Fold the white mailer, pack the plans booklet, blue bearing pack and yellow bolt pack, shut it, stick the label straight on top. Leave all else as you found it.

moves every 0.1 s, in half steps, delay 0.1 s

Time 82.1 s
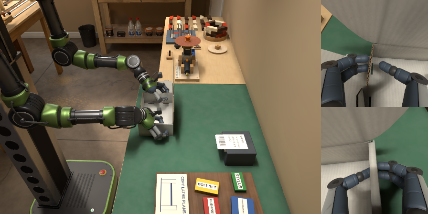C540 R495700446569573497493502400005t500490629i512512630m488513631e372644423 L498689500568573493492498400028t500522629i512475630m488478631e376644532

R496518503 L468434564476508553500i500502501
R498516504 L464450594460510558500
R498514504501496489500 L462464617450512560500
L464482630445512555500
L471500629452512547500
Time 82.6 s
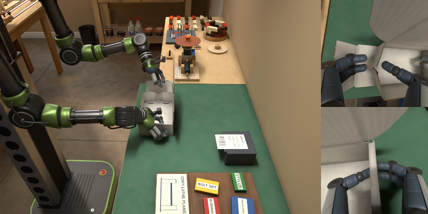C540 R495700446569573497493503400005t500490629i512512630m488513631e372644423 L491681515539588472491474404029t500523629i512477631m488477631e388643535

R496514503 L482528621466508532500
L493546604
L498542571492502507500
L499526538
L498510513499500502500
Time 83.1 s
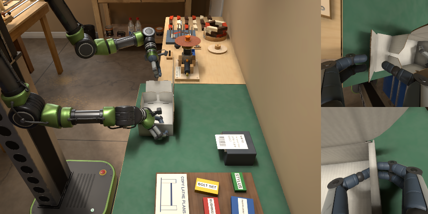C540 R495700446569572497494503400005t500490628i512512630m488513631e372644423 L488686535521586454493454411029t500523629i512477631m488477631e398640543

hold
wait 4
L499500497
hold
hold
L498514486t500499500i500501500m500501500
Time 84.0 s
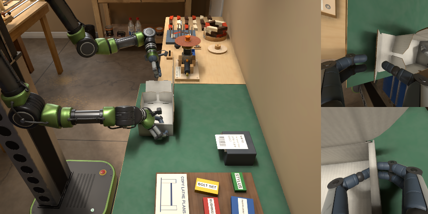C540 R495700446569572498494503400005t500490628i512512630m488513631e372644423 L488687536521586454493454411029t500523629i512477631m488477631e398640543

L496530476t500495498i500505498m500504498
L495542466t500499500i500502500m500501500
L495544466t500495498i500504498m500504499
L496534473t500498502i500502501m500502501
L497522483t500497501i500504500m500504500
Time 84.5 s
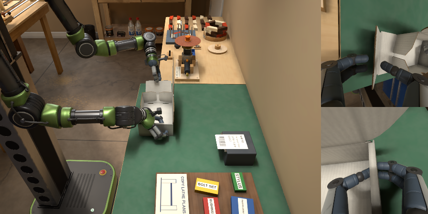C540 R495700446569573498494503400005t500490628i512512630m488513631e372644423 L487694531521586454493454411021t500519628i512481630m488481630e397640542

Lt500497502i500504501m500504501
Lt500495500i500505500m500505500
Lt500495500i500505500m500505500
Lt500495500i500505500m500505500
Lt500495500i500505500m500505500
